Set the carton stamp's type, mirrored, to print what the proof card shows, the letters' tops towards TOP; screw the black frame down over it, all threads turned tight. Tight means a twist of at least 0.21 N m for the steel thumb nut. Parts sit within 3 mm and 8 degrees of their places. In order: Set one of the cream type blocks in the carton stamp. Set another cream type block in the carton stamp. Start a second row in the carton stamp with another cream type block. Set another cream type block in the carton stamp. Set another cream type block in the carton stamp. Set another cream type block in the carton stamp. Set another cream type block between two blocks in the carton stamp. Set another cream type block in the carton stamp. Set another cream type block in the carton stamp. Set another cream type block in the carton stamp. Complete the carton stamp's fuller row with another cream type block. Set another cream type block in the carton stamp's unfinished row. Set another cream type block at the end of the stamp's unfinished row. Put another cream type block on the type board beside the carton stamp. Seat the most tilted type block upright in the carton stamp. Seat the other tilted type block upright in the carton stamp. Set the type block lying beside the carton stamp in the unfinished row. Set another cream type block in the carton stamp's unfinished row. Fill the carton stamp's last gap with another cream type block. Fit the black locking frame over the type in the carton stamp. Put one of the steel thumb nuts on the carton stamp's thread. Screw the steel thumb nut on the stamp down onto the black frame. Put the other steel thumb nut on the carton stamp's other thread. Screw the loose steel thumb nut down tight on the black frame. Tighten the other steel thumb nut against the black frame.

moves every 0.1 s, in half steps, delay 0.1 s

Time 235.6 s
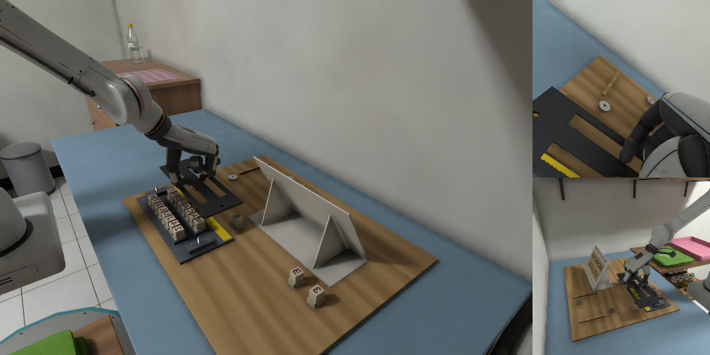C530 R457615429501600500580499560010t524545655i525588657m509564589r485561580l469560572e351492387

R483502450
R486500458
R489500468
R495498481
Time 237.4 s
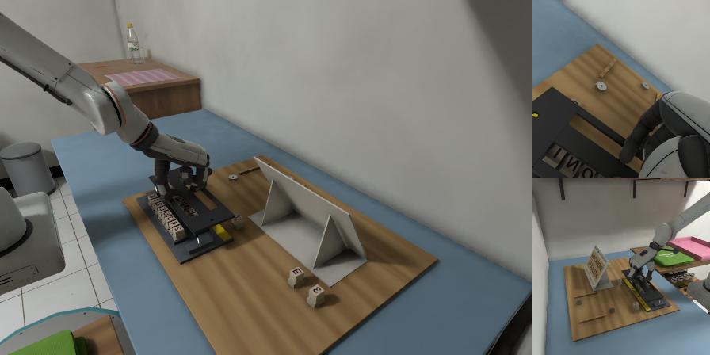C530 R453616419500600499580500560010t524545655i525588657m509564589r485561580l469560572e345492385

B469500500
B479500499
hold
hold
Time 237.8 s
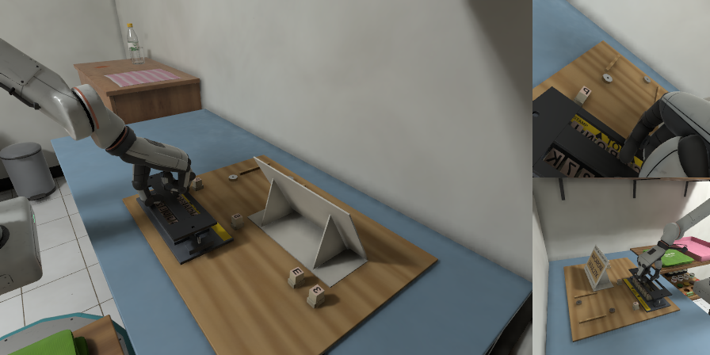C530 R444615412501600500580499560010t524545655i525588657m509564589r485561580l469560572e337492379

Rt500510496i502490496
hold
hold
hold
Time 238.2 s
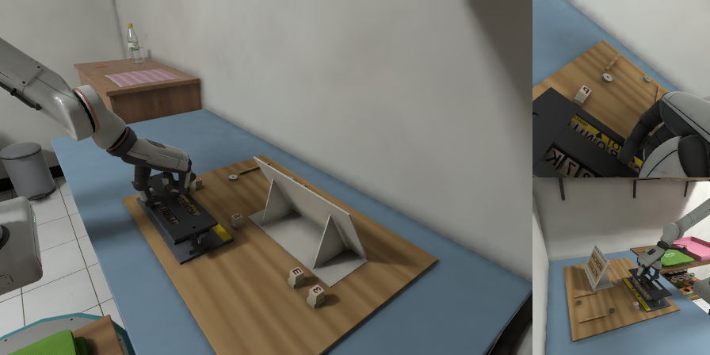C530 R445616413501600500580500560010t524545655i525587657m509564589r485561580l469560572e338492379

hold
R498508499502504501500
R498516499504506500500
R498520499503504499500
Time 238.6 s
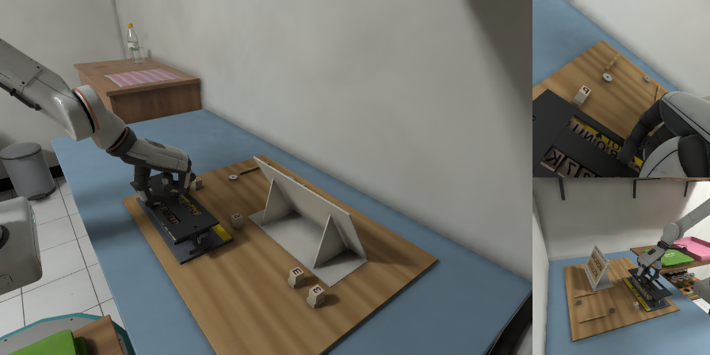C530 R444617413500600501581500558010t524545655i525587657m509564589r485561580l469560572e339492379

R498516499
R498512499
R498510499
hold
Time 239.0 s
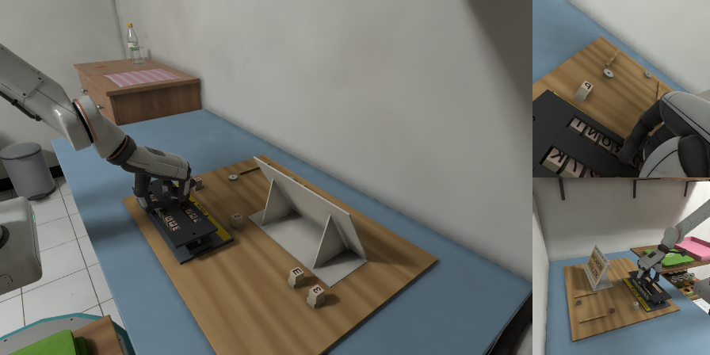C530 R444620413501600501582499557010t524545655i525587657m509564589r485561580l469560572e341492380

R500500500
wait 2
Rt501505498i501495497
Rt500499500i500499500l500500501
Ri500501500l500500501
Rt500498500i500502500l501500500
R498500499t500497500i500503500l501500500
Rt500496500i499505500m500499502r500499501l501499501
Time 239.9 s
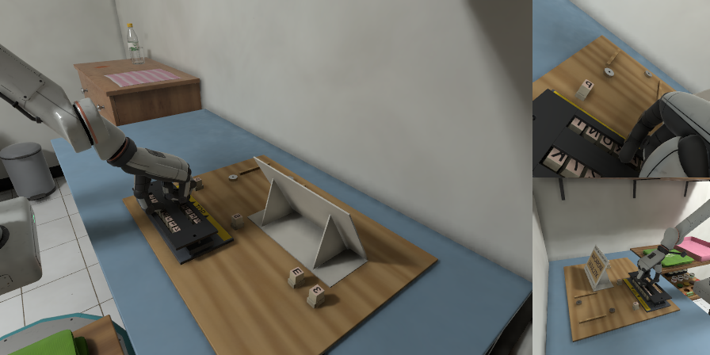C530 R444621413501600501582499557012t524543655i525589657m509564589r485561580l469560572e341492380

Rt500495501i499505500m500499507r500499502l501498505
R500500500t500495500i499503499m500499508r501497509l500499505
Rm500500509r500499507l501499504
Rt501497500m500500508r500499504l502497505
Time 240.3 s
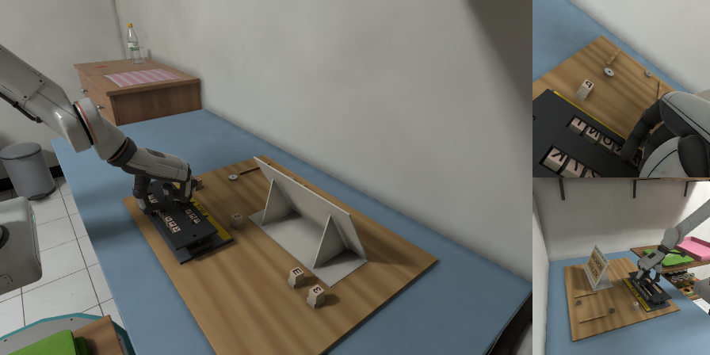C530 R444621413501600501582499557018t524539654i524593656m509563598r486558587l469558577e341492380

R498498499i500501500m500499507r500500503l502497505
R498492499m500500503r500500503
R500482500m500500502r500500503l500500503
R501470498t500501500m500500501r500500503
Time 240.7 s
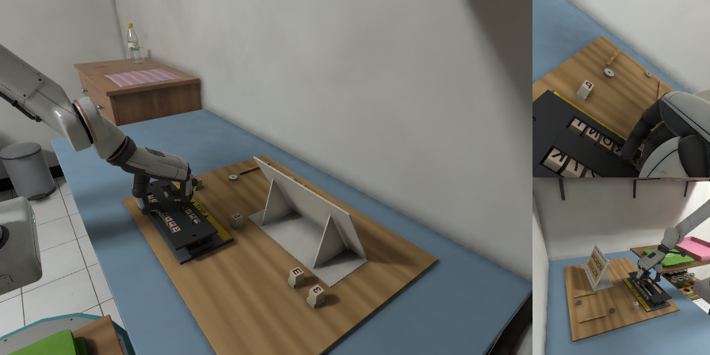C530 R444619413501600501582499557020t524537655i524594656m509562604r486558591l470555583e339492380

R501464498t500502500i500499500l500500502
R500462500t500502500r500499502
R500470500
hold
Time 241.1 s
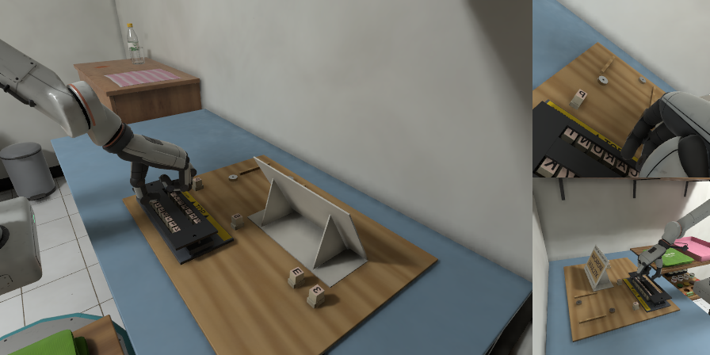C530 R444612413501600501582498557018t525539655i524594656m509562605r486557593l470555584e334492379

Rl500501500
R500500500
hold
Rt500499502i500502503m500500502
Rt500491511i498513514m499501516
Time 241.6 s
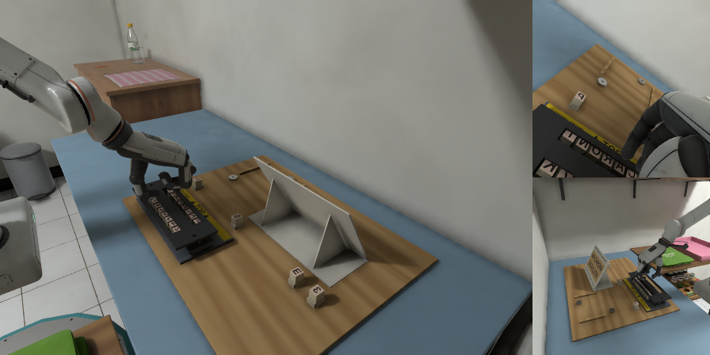C530 R444612413501600501582499557018t525539655i524594657m509562605r486557594l469556584e334492379

Rt500476521i502532522m498513545
Rt500458519i507546516m498553565
Rt500459510i506536506m500579554
Rt497470500i506519499m501564525
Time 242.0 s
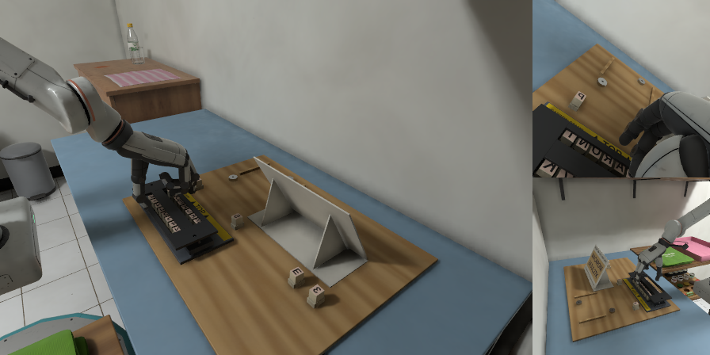C530 R444612413501600501582499557105t524499678i529642679m507609674r486557594l469556584e334492379

Ri505507499m502538504
Ri504503499m501516499
hold
R501502498t499502501i500498501m500496500
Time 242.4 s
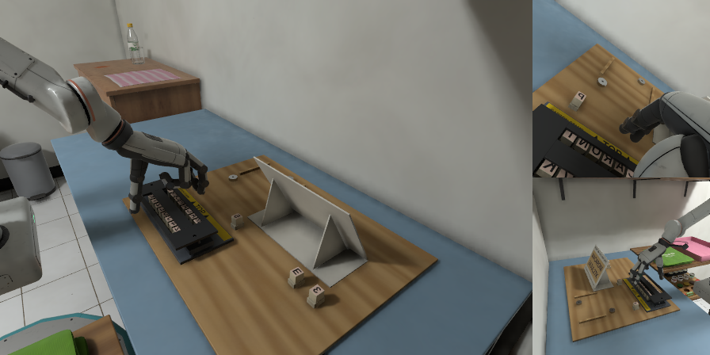C530 R444612413501600501582499557136t522485675i533645678m509649678r486557594l469556584e334492379

R502512494499496502500t499508501i500497500m500495500
R503522493497492503500t500505501m500495500
R502524494t500506501i500497500m500495500
R500522496i501497499
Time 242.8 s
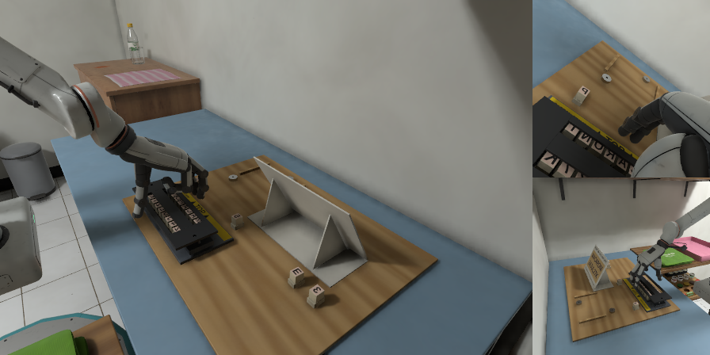C530 R445616412499600500580501560130t521491676i533642678m508642678r486557594l469556584e338492379

R499516497i500496500m500495500
R500510500i500496500m500495500
Ri500495500m501495500
Rm501495500
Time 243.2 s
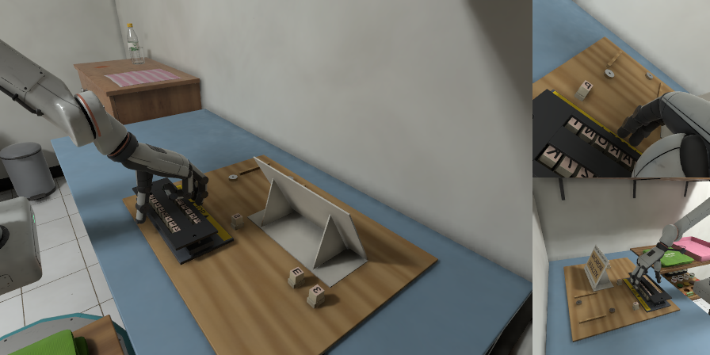C530 R445618411499600500580501560120t521494678i533636678m509636678r486557594l469556584e340492380

Rt500494499i500496500m500495500
Ri500496500m500495500
Ri500495500m500495500
Ri500496500m500495500
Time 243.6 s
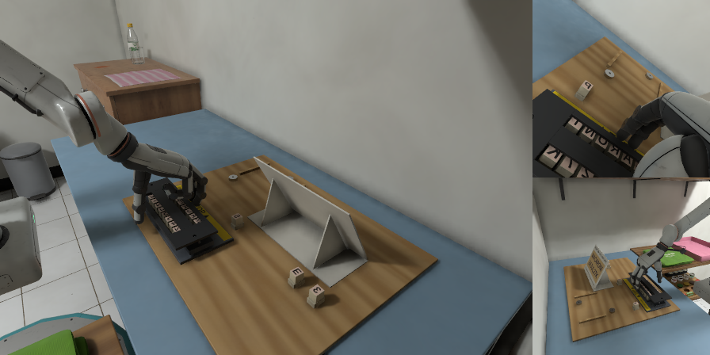C530 R445618411499600500580501560120t521488676i533630678m509630678r486557594l469556584e340492380

Ri500496500m500495500
Ri500495500m500495500
Rm499500500
Ri500495500m500502500
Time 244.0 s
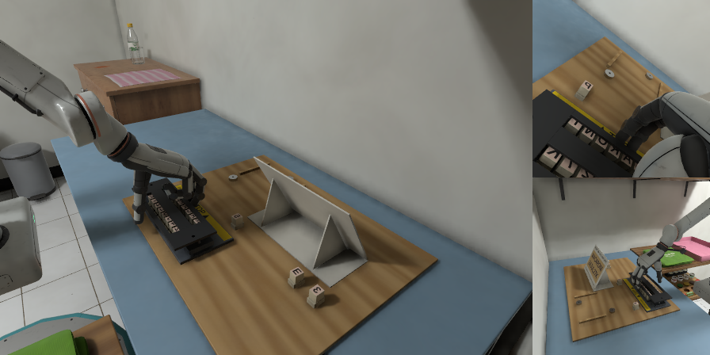C530 R445618411499600500580501560115t521488676i533625678m509625678r486557594l469556584e340492380

Ri500495500
Rt500503501i500499500m500498500
R498496499t500511503i500497500m500494500r500500498l501500498
R500494500t500520504i500493500m500489499r500500496l501501496
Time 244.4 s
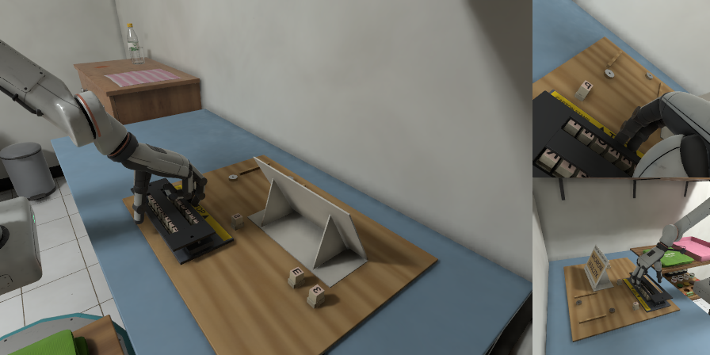C530 R445618411499600500580501560110t521492677i533622678m509624678r486557593l470556584e340492380

R506494507t500525504i499489500m500488499r500500496
R513498511t501519502r500500496l501501496
R510498508500502500500t501518501i499490500m500491499r500500496l501501497
Rr500501496l501501497
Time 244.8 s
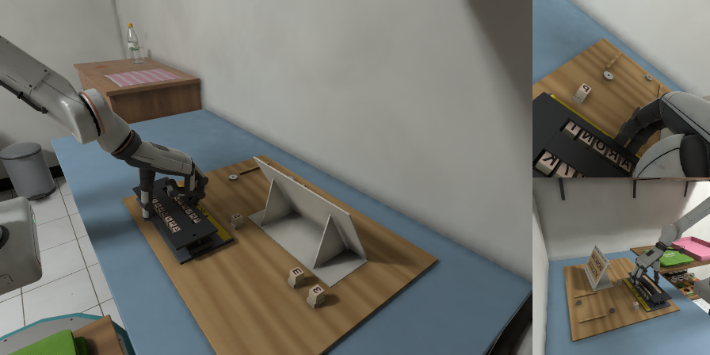C530 R447617413499600500580501560095t522502680i533619678m509619678r486557588l470557579e342492380

Rt500517500i500489499m500490498r500501496l500501497
Rt500519500i500489499r500501496l500500497
R500498500i499489499m500490498r500501496l500501497
R504498501t501521500i499489499m500490499r500501496l500501497
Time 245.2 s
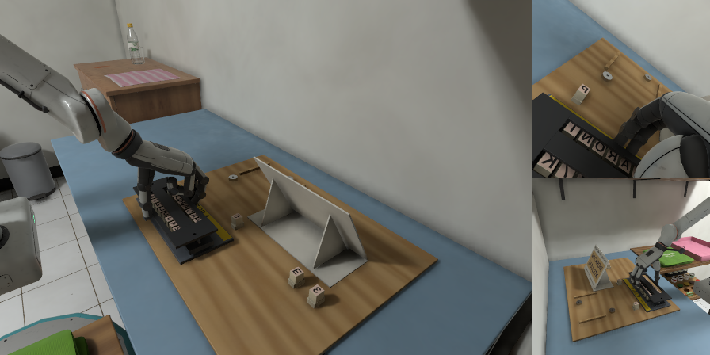C530 R446617413499600500580501560095t521502678i534617678m509618677r486558583l470558575e341492380

R506496502
R507496503t501522501i499488499r499502498l500501498
R506498502
R504498501
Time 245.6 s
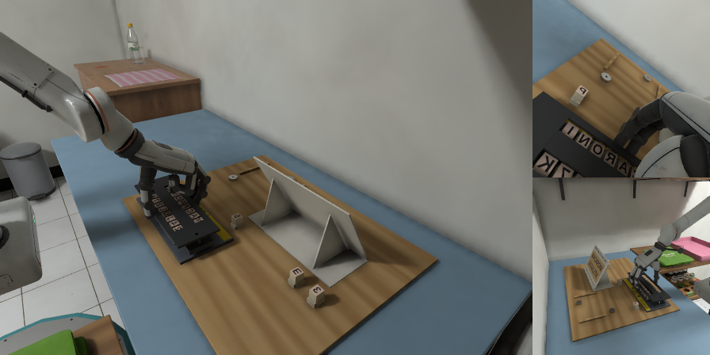C530 R448617414499600500580501560095t521501678i533617678m509617678r486560580l469560572e343492380

hold
hold
hold
R500502500
R499508502498500499500
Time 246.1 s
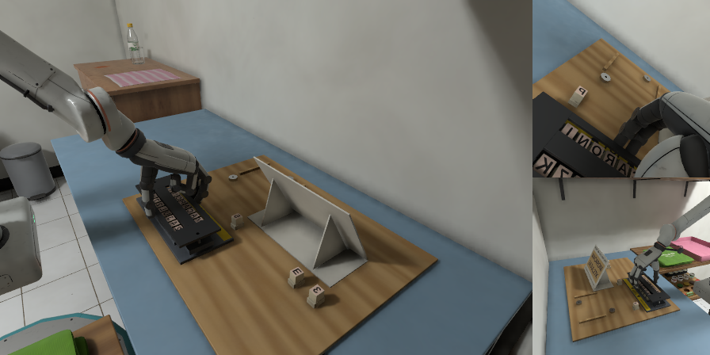C530 R448617414499600500580501560095t521501678i533617678m509617678r486560580l469560572e343492380

R499510502
R500508500
R501508498
R499510497
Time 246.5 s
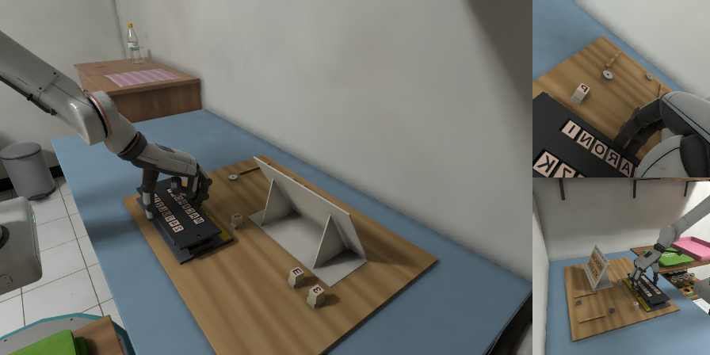C530 R448620414500600499580501560095t521501678i533617678m509617678r486560580l469560572e345492380

R498512499
R500512500
R500510500
R498506499
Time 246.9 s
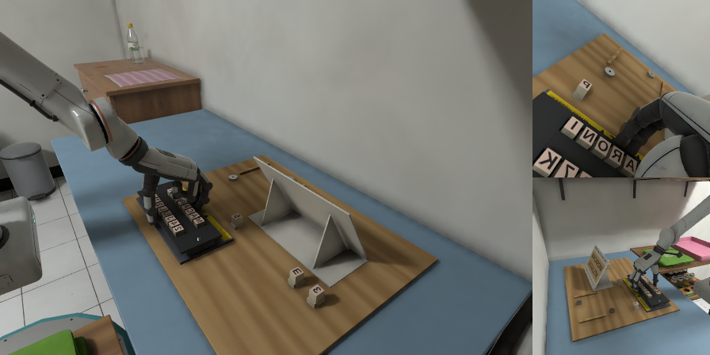C530 R448623414500600499580501560095t521501678i533617678m509617678r486560580l469560572e347492380

R498502499
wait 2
Rt500511501i500494500m500495499
Rt501500500i500499500m500499500
Rt500499500i500501500m500501500
Rt500499500i500502500m500502500
Rt500499501i500503500m500503500
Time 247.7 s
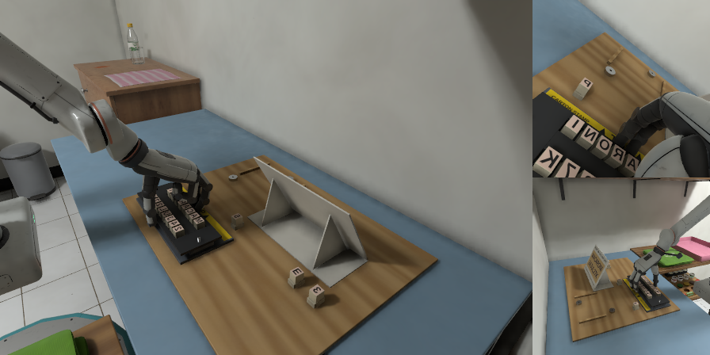C530 R448623414500600499580501560099t521499678i534618678m509619678r486560580l469560572e347492380

Rt500498501i500503500m500503500
Rt500493499i500510500m500510500r500499502l501497503
Ri500514500m500514500r500497509l500498504
Ri500512500m500512500l501497508
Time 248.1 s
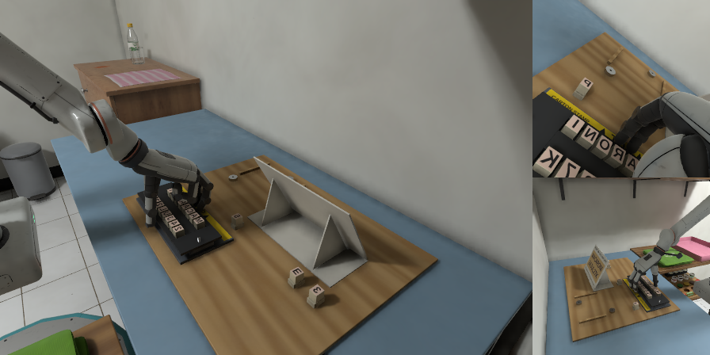C530 R448623414500600499580501560114t521493677i534629678m509629678r486558583l469557575e347492380

Rt500499499r500499505l500500505
R500496500t500501500r500500503l501499503
R500488500t500503500r500500503l500500502
R498476499t500503500l500500502
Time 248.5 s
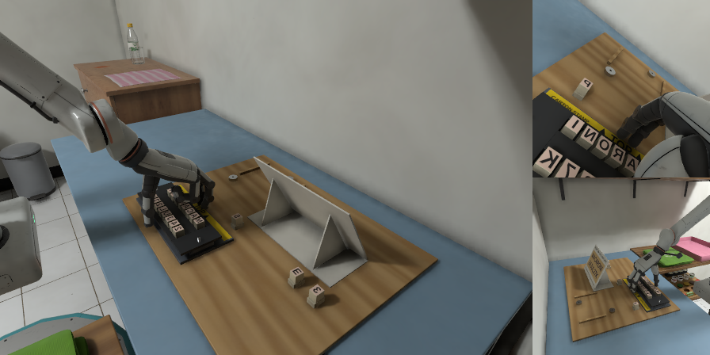C530 R448622414500600499580501560120t521493677i534634678m509635678r486557590l469556580e346492380

R498462499t500504500r500500503l500500502
R501456498t500503500r500500503l501500502
R500458500l501500502
R500470500l501500502
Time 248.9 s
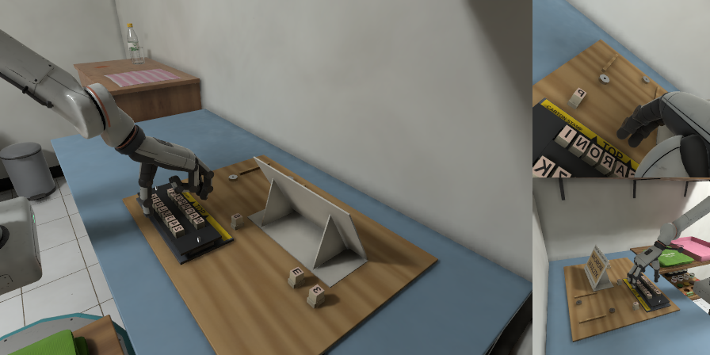C530 R448613414500600499580501559116t521497677i534634678m509635678r486557593l470556583e340492380

Rl501499501
hold
hold
hold
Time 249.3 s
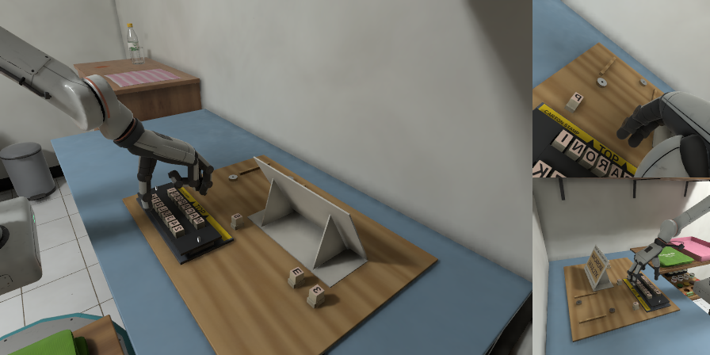C530 R448612414500600499580501559116t521497677i534635678m509635678r486557594l470555584e339492379

R505498509500502500500t500504500i500495500m500494501
R512498520500506500500t500510500i500490500m500488501
R518500531500510500500t500510500i500489500m500488500
R521500538500512500500t500510500i500489500m500488500
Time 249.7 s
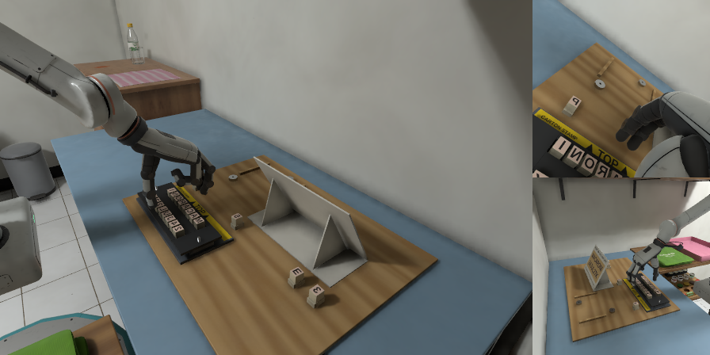C530 R451612418499600499583501556098t522506677i534625678m509624678r486557594l470555584e342492380

R523500541500512500500t500509500i500489500m500488500
R524498542501514498500t500509500i500488500m500488500
R523498539501514498500t500509500i500488500m500487500
R520498536501512498500t500509500i500488500m500487500
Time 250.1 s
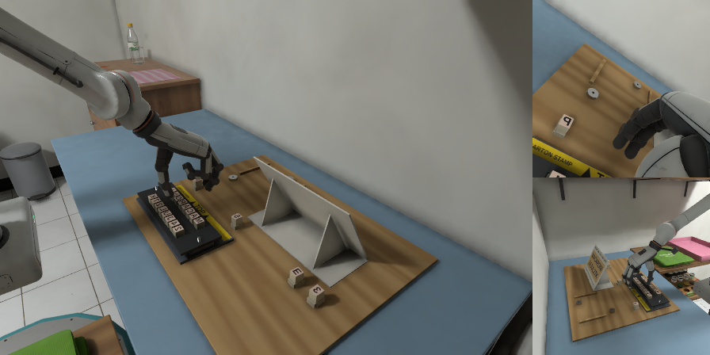C530 R456612427499600498588502547072t522517677i534611678m509609678r486557594l470555584e347492382

R518498535501510498500t500510500i500488500m500488500
R518498535503510499500t500510500i500494500m500494500
R519500533503512499500t500511500i500494500m500497500
R519500533501512498500t500500499i500499500
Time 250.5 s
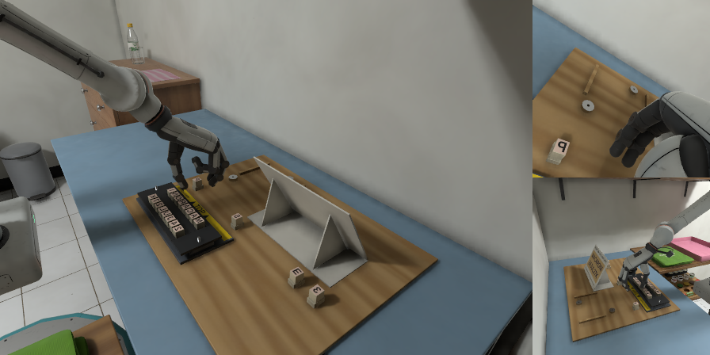C530 R461612434499600499592501540049t521529677i534600678m509598678r486557594l470555584e352493384

R521498538501512498500t500505499i500494499m500496499r500500499l500500499
R523500541500514500500t500502500i500499500m500499500r499500500l500500501
R526500544500516500500t500505500r500500501l500500501
R529500548501516498500t499500500i500501500m500501500r500500501l500500501
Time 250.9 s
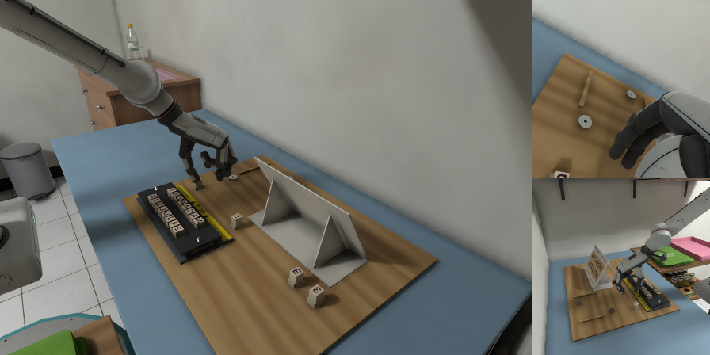C530 R466612443499600499596501530043t522533677i534597678m509597678r485557594l470555585e358494389

R533498558501518498500t500508498i499496499m500497498r500500498l500500498
R537498564501522498500t500502500i500501500m500501500r500500499l501500500
R539500565501522498500i500501500
R536504561501520498500
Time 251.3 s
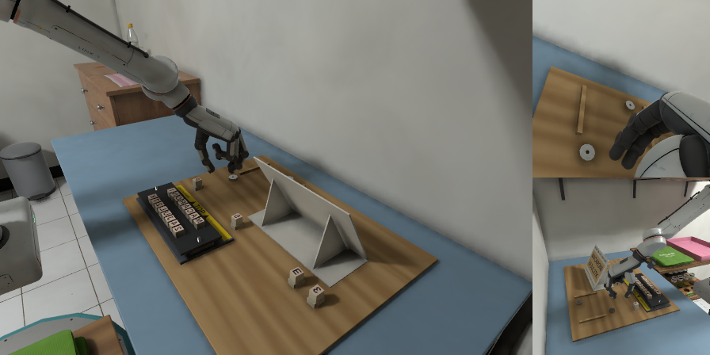C530 R474612457500600499599501514040t521536676i533597678m509597678r486557593l470555584e367498398

R527516547501516498500
R516526530503510499500
R508526514503504499500
R501520503
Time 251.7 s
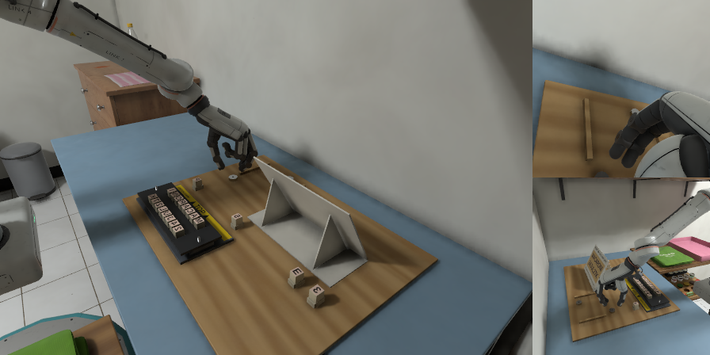C530 R479617465499600499600501506041t521535676i533597678m509598678r486557594l470555585e374502405

R499510497501500498500
hold
hold
hold
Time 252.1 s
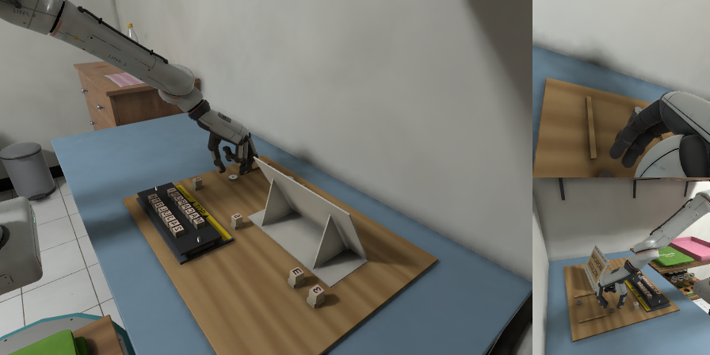C530 R479619465500600500600500506041t521535676i533597678m509598678r486557594l470555585e374503405

hold
R500514500
R501528498
R499528497
R499520497
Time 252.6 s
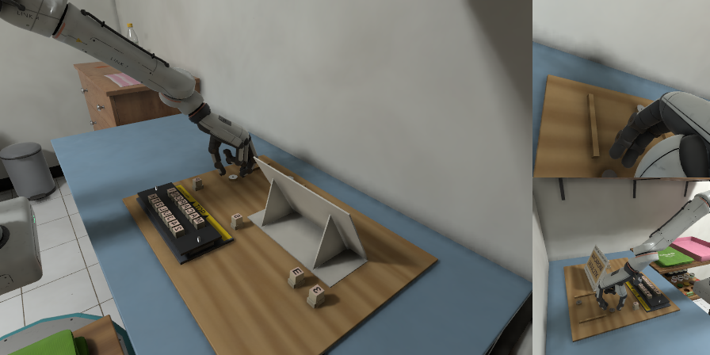C530 R479623465500600499600500506041t521535676i533597678m509598678r486557594l470555585e376504406

R498512499
R498508499
hold
hold
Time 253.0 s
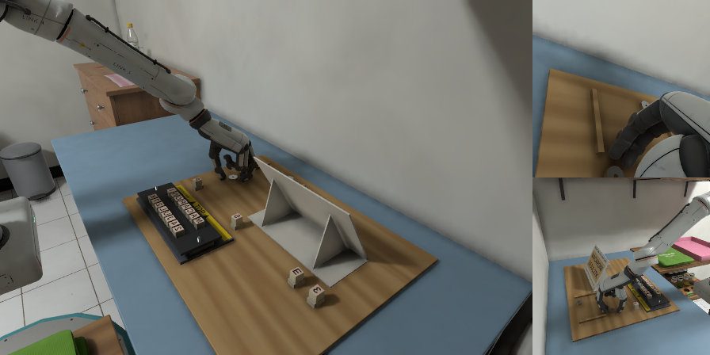C530 R479625465500600500600500506041t521535676i533597678m509597678r486557594l470555585e377504407

Rt500505500i500496500m500495500
hold
R499504497i500496500m500495500
R501504498t500506500i500496500m500495500
Ri500496500m500495500
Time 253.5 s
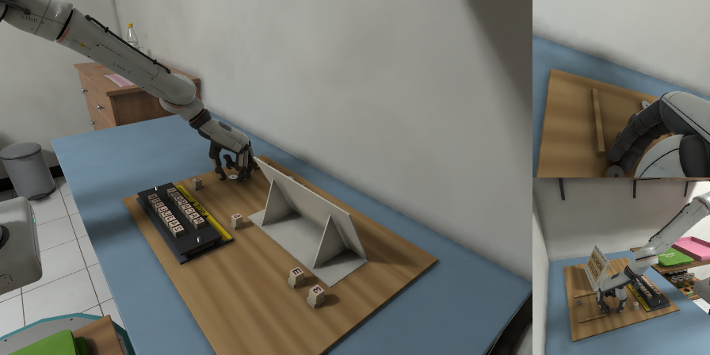C530 R479625465500600500600500506035t521536677i533593678m509592678r486557594l470555585e377505407

Rt501507500i500496500m500495500
Rt501508499i500496500m500495500
Rt501508499i500496500m500495500
Rt501508499i500496500m500494500
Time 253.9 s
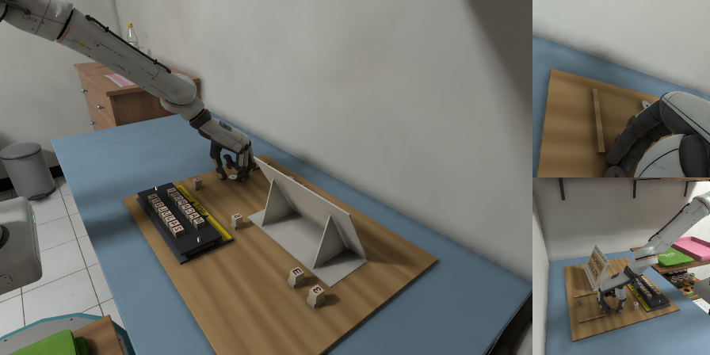C530 R479625465499600500600501506026t521540677i534588678m509586678r486557594l470555585e377505407

Ri500496500m500494499
Rt500502499i500496500m500500499
Ri500496500
Rt500504499i500500499m500498499
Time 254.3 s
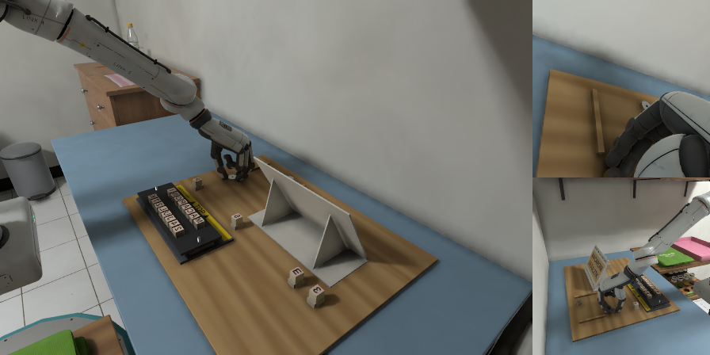C530 R479625465500600500600500506021t521541677i534584678m509584678r486557594l470555585e377505407

Rt501510498i500499499m499494499r500500499l500500499
Rt501517497i499496499m499492498r500500496l500500496
Rt502519495i499493498m499492497l501500496
Rr500500496l501501496
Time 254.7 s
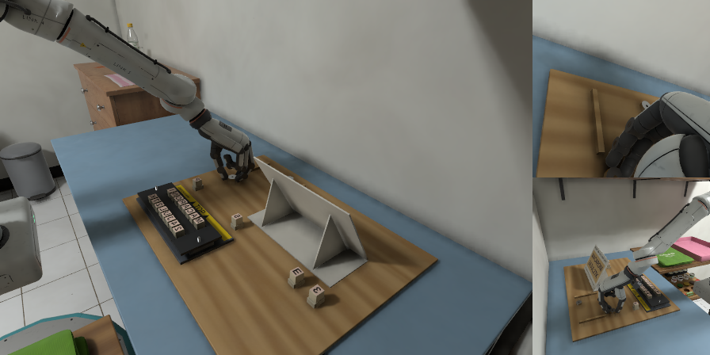C530 R479625465500600500600500506019t521543677i534583678m509582678r486557591l470556582e377505407

Rm500492497r500500496l501501496
Rt501517496r500500496
Ri498493498r500501496l500501497
Rr500501496l500501497
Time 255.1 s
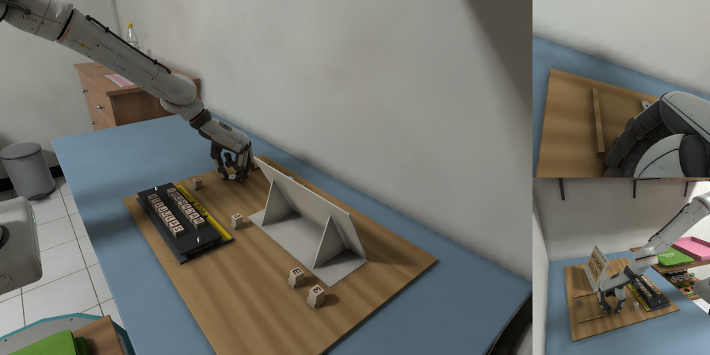C530 R479625465500600500600500506018t522543677i534583678m509582678r486557586l470557578e377505407

R499500497
R499494497r500501496l500501497
R499484497
R498476499t500514496i499493498m500493497r499502497l500501498
